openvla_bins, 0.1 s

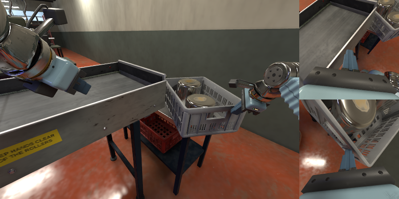R 366 50 528, -3 52 85, 34 -80 50, 0. L -171 -31 323, 9 24 97, 90 39 -18, 0. Head -40 29. Camera 1173, 0 -88 -48

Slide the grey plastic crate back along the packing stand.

133 124 136 130 124 121 0 128 128 128 128 128 128 0 128 128
